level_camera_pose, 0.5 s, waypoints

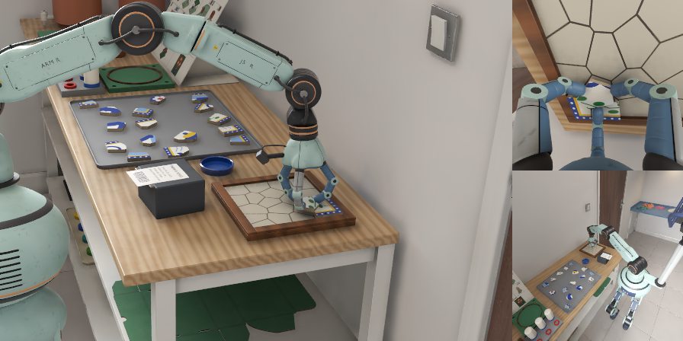R 136 785 1529, 8 99 -11, 29 8 95, 40, tips 0 -28 133, 24 15 133, -24 15 133. Base. Camera 813, 2 42 91, 100 -4 0
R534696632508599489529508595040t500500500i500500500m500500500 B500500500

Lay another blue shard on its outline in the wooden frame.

R534697633508599489529508595025t500503499i498499499m502497499
